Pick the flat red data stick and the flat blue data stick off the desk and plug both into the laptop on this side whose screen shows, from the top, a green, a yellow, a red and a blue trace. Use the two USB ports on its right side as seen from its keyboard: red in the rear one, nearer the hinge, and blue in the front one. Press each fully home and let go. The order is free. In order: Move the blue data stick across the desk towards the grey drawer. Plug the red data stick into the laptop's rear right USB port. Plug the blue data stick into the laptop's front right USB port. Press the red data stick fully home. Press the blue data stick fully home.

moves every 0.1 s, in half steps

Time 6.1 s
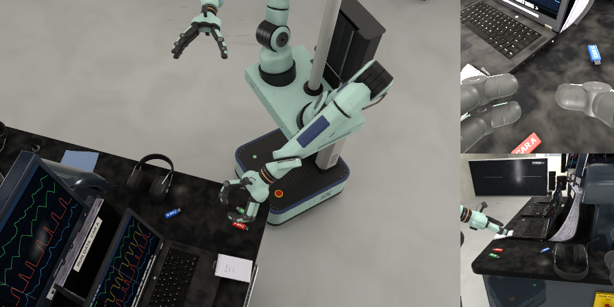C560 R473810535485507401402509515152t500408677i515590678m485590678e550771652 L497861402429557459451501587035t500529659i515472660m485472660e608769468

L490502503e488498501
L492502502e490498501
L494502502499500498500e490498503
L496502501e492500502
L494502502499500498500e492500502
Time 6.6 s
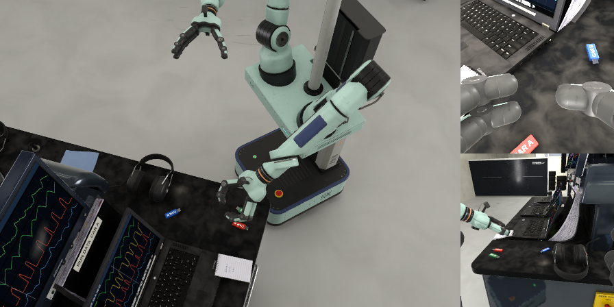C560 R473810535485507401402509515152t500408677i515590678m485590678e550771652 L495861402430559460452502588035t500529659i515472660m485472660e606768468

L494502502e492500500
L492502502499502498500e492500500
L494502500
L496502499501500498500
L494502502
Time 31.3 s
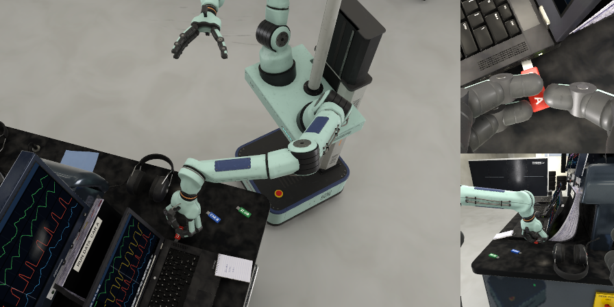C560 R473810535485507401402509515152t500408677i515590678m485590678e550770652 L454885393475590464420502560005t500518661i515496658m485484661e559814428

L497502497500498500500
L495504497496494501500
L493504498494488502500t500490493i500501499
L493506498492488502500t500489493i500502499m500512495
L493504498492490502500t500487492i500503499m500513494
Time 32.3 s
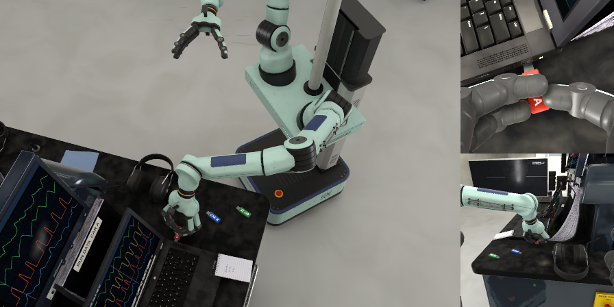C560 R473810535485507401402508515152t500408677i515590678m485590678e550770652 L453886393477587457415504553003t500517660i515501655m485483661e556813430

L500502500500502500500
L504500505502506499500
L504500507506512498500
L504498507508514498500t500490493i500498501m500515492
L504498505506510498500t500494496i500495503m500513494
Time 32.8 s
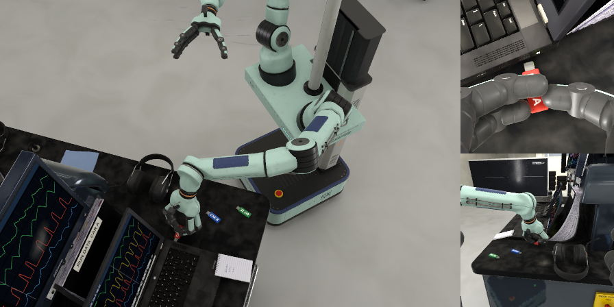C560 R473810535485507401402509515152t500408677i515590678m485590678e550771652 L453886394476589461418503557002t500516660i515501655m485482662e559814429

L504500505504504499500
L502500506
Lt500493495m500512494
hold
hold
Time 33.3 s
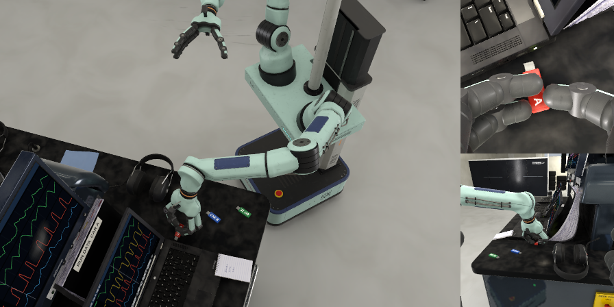C560 R473810535485507401402509515152t500408677i515590678m485590678e550771652 L454886395475590463420502560005t500517660i515496658m485483662e559814429

L502504499494500502500
L502508501488502503500
L503510503487502504500
L504512505487502506500
L503512503487502506500
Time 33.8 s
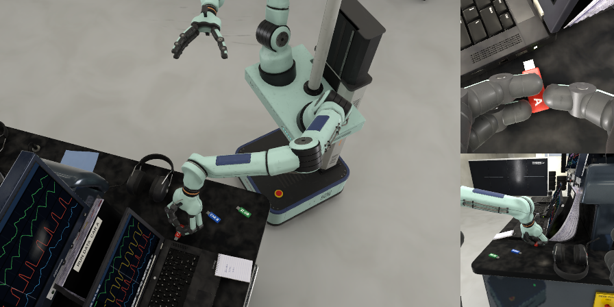C560 R473810535485507401402509515152t500408677i515590678m485590678e550770652 L454888395472585456421505560005t500517660i515496658m485483662e561812429

L503510503489502505500
L501506504492500502500
L501508502t500491495i500501500m500513494
L500508500500500500500t500490494i500502499m500514493
Lt500489493i500503498m500515492
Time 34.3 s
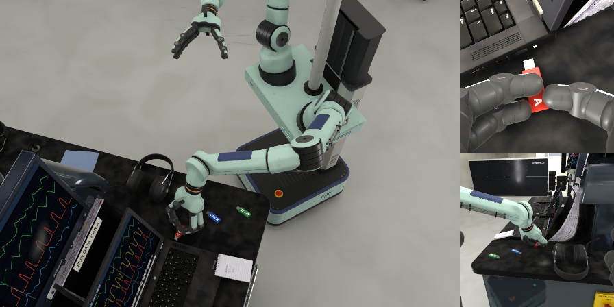C560 R473810535485507401402508515152t500408677i515590678m485590678e550770652 L455889396470582451421507560005t500517660i515497658m485483662e562810429

Lt500487493i500504498m500516492
Lt500486492i500504498m500517491
Lt500486491m500518490
L500500500500500500500
hold
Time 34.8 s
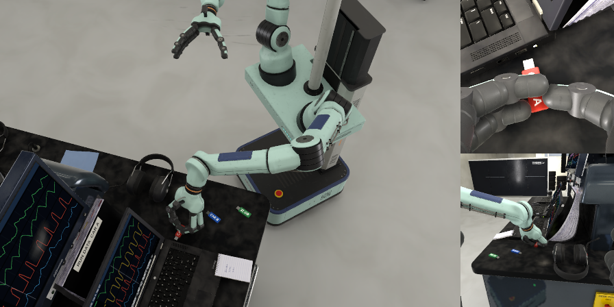C560 R473810535485507401402509515152t500408677i515590678m485590678e550771652 L455889396470582451421507561002t500517660i515501655m485483662e562810429

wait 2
Lt500491495m500511495
Lt500499499m500502499
Lt500501500i500499500m500499500
hold
Lt500501500i500498500m500498500
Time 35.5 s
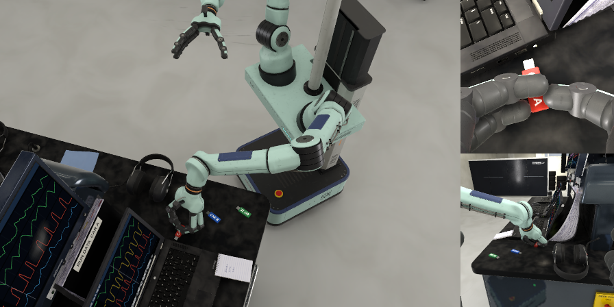C560 R473810535485507401402509515152t500408677i515590678m485590678e550771652 L455889396470582451421507561004t500518660i515500655m485482662e562810429

Lt500502500i500498500
Lt500505500i500495500m500496500
Lt500506499i500487502m500494499
Lt500508499i500483503m500492498
Li500482504
Lt500502499m500498499
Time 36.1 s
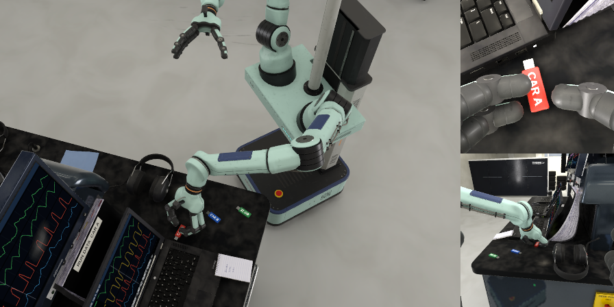C560 R473810535485507401402509515152t500408677i515590678m485590678e550771652 L455889396470582451421507561026t500526659i515483658m485474660e562810429

Li500493502m500501500
Lm500502500
hold
Li500499500
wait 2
L502502499500504500500
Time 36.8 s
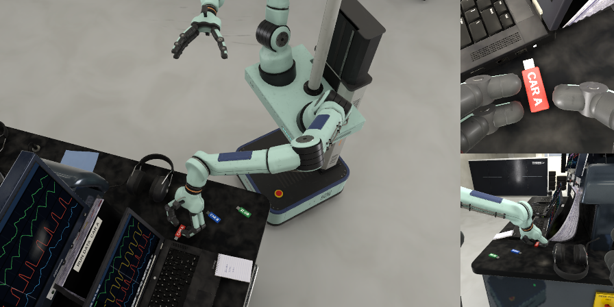C560 R473810535485507401402509515152t500408677i515590678m485590678e550771652 L455889396469582451421507561029t500526658i515476660m485475660e562810429

L504504499500512500500
L506504498500514500500
L504502499500510500500
L500502500
hold
L500504500
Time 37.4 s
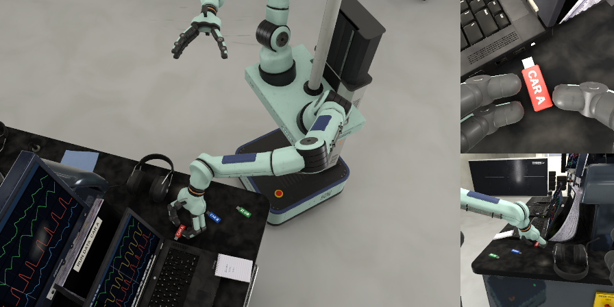C560 R473810535485507401402508515152t500408677i515590678m485590678e550770652 L455890396466582454426507567028t500526658i515476660m485475660e565810428

L500500500
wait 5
Lt500497500i500503500m500503500
Lt500495500i500505500m500505500
Lm500505500
Lt500497500i500505500m500505500
Lt500497500i500505500m500505500
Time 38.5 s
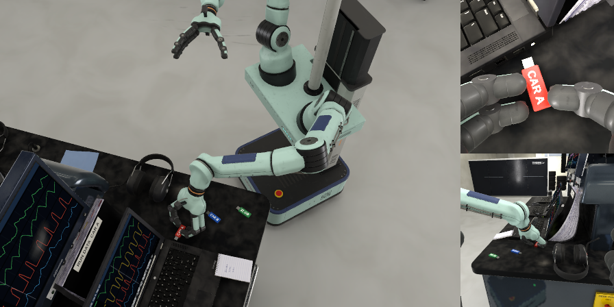C560 R473810535485507401402509515152t500408677i515590678m485590678e550771652 L455890396466582454426507567019t500522658i515481660m485480660e565810428

Li500505500m500505500
Lt500497500i500505500m500505500
Lt500496500i500505500m500505500
Lt500501500i500505500m500499500
Li500505500
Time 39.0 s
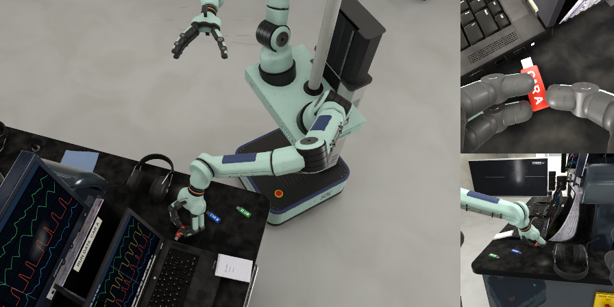C560 R473810535485507401402508515152t500408677i515590678m485590678e550770652 L455890396466582454426507567011t500519659i515488660m485484661e565810428

Li500505500
Lt500497499i500500499m500502500
Lt500494498i500500498m500504499
Lt500493497i500501498m500505498
Lt500496498i500501500m500504499
hold
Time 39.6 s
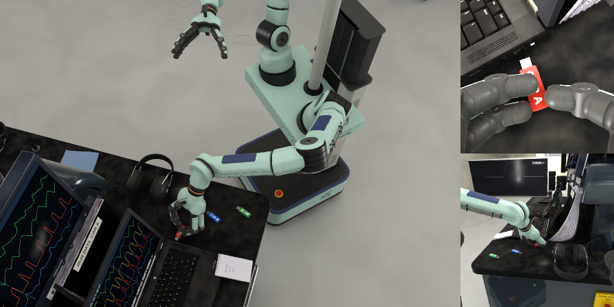C560 R473810535485507401402509515152t500408677i515590678m485590678e550770652 L455890396466582454426507567009t500519659i515492658m485483660e565810428

hold
Lt500496498
Lm500505498
Lt500495498
hold
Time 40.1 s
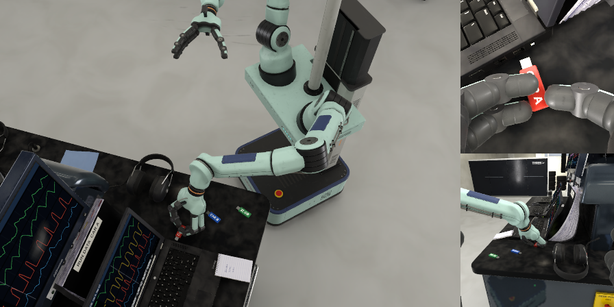C560 R473810535485507401402509515152t500408677i515590678m485590678e550771652 L455890396466582454426507567008t500519659i515492659m485483660e565810428

Lt500494497i500501499m500506498
Lt500493497i500502499m500507498
Lt500492496i500503499m500508497
L498498499503498497500t500490495i500504498m500510496
L496494499507494494500
L494490500512492492500t500492496i500501500
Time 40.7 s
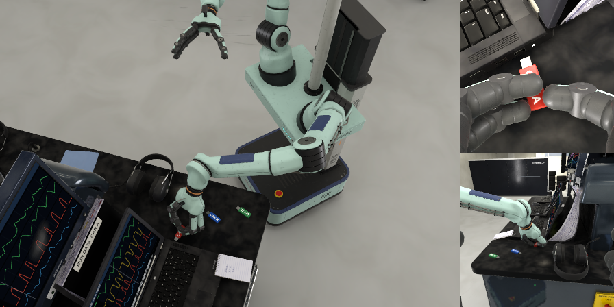C560 R473810535485507401402509515152t500408677i515590678m485590678e550771652 L455889396470584456424507565005t500517659i515496657m485482662e563811428

L493490498515490494500t500496498i500498502m500509496
L493492498513492494500
L495494497509494495500i500498501
L497496497
L498496494
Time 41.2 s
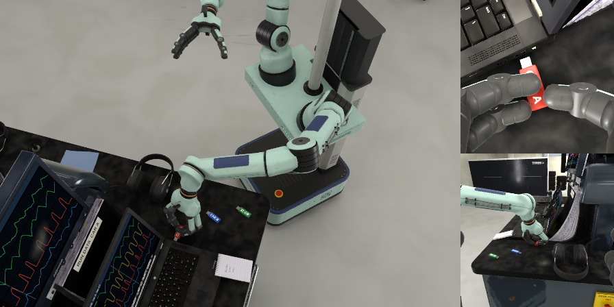C560 R473810535485507401402509515152t500408677i515590678m485590678e550771652 L454887395475589462421504561007t500517660i515494659m485483662e559813429

L500498494500500500500
hold
L499500498
hold
hold
L500496500500498500500
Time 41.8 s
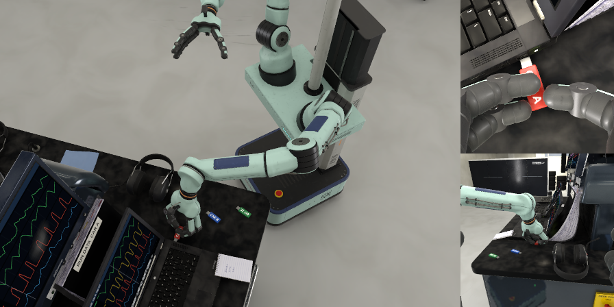C560 R473810535485507401402509515152t500408677i515590678m485590678e550771652 L454887394475589462421504561007t500518660i515494659m485483662e559813429

L499494498500496500500
hold
L499498498
hold
L499498498
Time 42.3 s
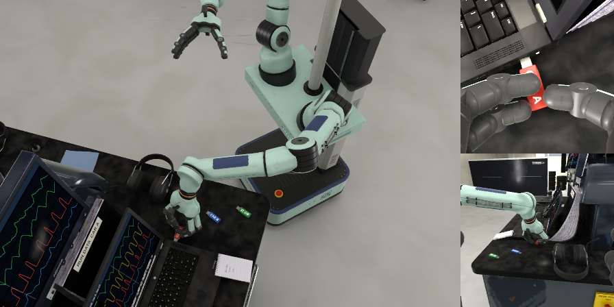C560 R473810535485507401402509515152t500408677i515590678m485590678e550771652 L454886394476589461420504560007t500518660i515494659m485483662e558813430

hold
L500498500
L502498499
L504496499
hold
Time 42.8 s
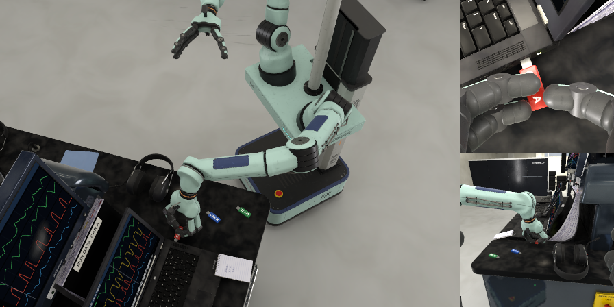C560 R473810535485507401402509515152t500408677i515590678m485590678e550771652 L454886393476589461420504560007t500518660i515494659m485483662e558813430

hold
L501500498
hold
L499500498498498499500
L498502499496496501500
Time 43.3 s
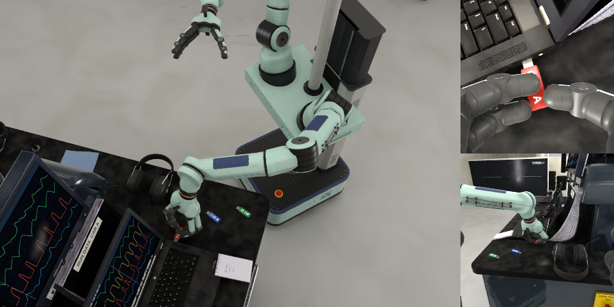C560 R473810535485507401402508515152t500408677i515590678m485590678e550770652 L454886393476589460420505559007t500518660i515494659m485483661e558813430

L496502499496494501500
L496502499496490501500
L496504499496490501500
L494504500496492501500
L498502499496494501500
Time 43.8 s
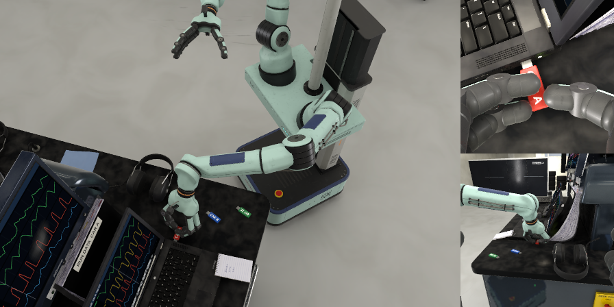C560 R473810535485507401402509515152t500408677i515590678m485590678e550771652 L453887393478587456415506553007t500518660i515494659m485483661e555812431

Lm500508496
Lt500494496i500501499m500509495
Lt500495497m500508496
Lt500494496
L499500498
L499500496499496502500t500493496i500501500m500509496
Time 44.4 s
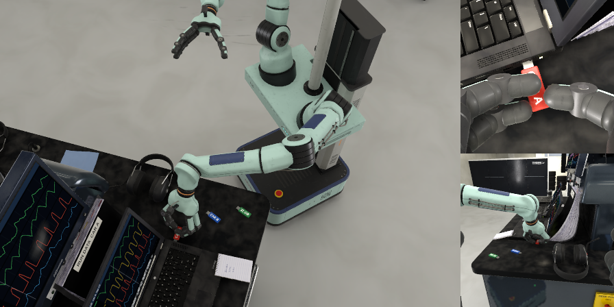C560 R473810535485507401402509515152t500408677i515590678m485590678e550770652 L453887393479587455415506552007t500518660i515494658m485484661e555812432

L499502496497494505500t500492495m500510495
L501504496493496504500t500491495i500502499
L500504494492500502500t500490494m500511494
L498504494494500502500i500502499
L500504494496500501500
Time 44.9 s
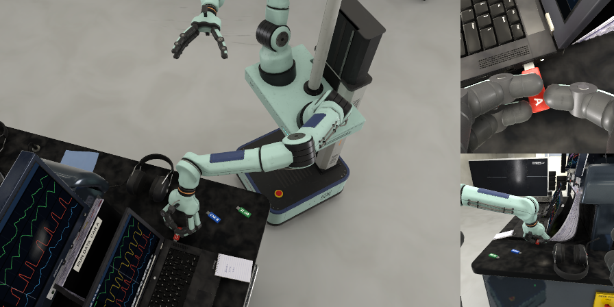C560 R473810535485507401402508515152t500408677i515590678m485590678e550770652 L453887392477584451413506550006t500518660i515496657m485484660e555811432

L500504494
hold
hold
L499502498
L500502500
L501502502
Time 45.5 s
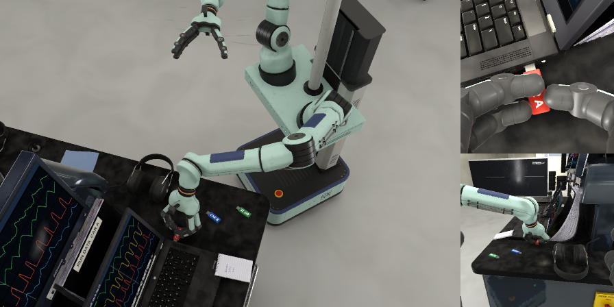C560 R473810535485507401402509515152t500408677i515590678m485590678e550770652 L453887392477583450413506550005t500518660i515497657m485484661e556811432

hold
Lt500493496i500498501m500509496
Lt500495497i500497502m500508497
hold
Lt500494497
Lt500493496i500500499m500509496
hold
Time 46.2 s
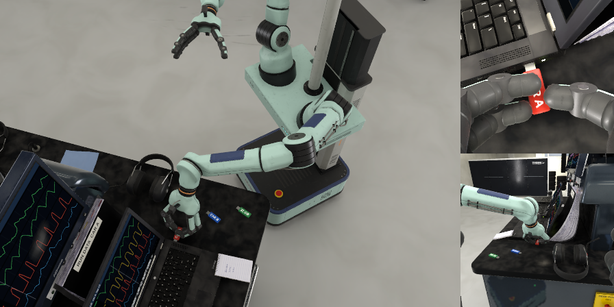C560 R473810535485507401402509515152t500408677i515590678m485590678e550771652 L453887392477583450413506550006t500518660i515495657m485484661e556811432

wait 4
L499500498499498502500
L498500499499496502500
L497500497499494502500t500492495i500501500
L498502494t500491494i500502499m500510495
Lt500489494i500503499m500511495
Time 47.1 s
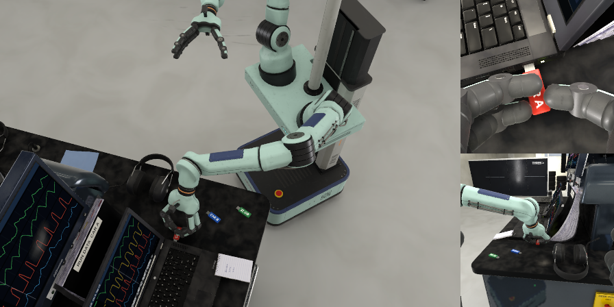C560 R473810535485507401402509515152t500408677i515590678m485590678e550771652 L452887392477583449412505547006t500518660i515496657m485484661e555811433

L500502492498500501500t500488493m500513494
L500502492t500487492i500503498m500514493
L500502492t500486491i500503498m500515492
L500502494
hold
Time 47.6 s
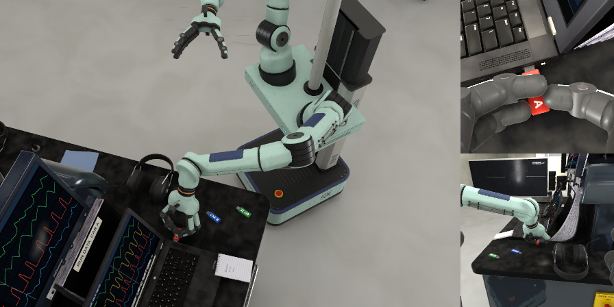C560 R473810535485507401402509515152t500408677i515590678m485590678e550770652 L452887392477582448412505547003t500517660i515500655m485483661e555811433

hold
L501502496
hold
hold
L500500500
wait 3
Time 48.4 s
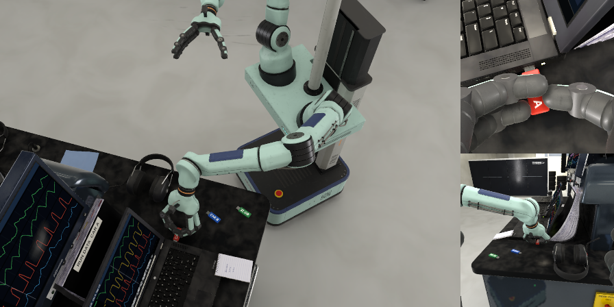C560 R473810535485507401402509515152t500408677i515590678m485590678e550771652 L452887392477582448412505547003t500517659i515500655m485483661e555811433

Lt500492495m500510495
Lt500499499m500502499
Lt500501500i500499500m500499500
hold
Lt500501500i500498500m500498500
Lt500502500i500498500m500498500
L500500500t500504500i500493501m500496500
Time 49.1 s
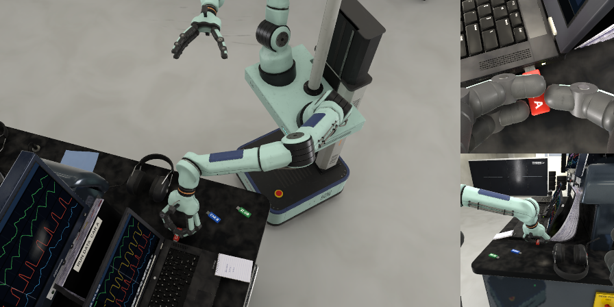C560 R473810535485507401402509515152t500408677i515590678m485590678e550770652 L452887391477582448412505547007t500519660i515498655m485480661e555811433

Lt500506499i500485503m500494499
Lt500508500i500483504m500491499
Lt500509501i500482503m500490499
Lt500506501i500487503m500494500
Lt500502500m500498500
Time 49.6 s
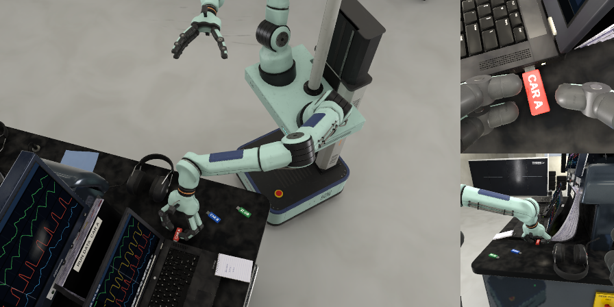C560 R473810535485507401402509515152t500408677i515590678m485590678e550771652 L452887391477582448412505547035t500530660i515475660m485470660e555811433

Lt500500499i500496501m500501500
Lm500502500
Lm500502500
L502496499
L502490499m500501500
L502480501
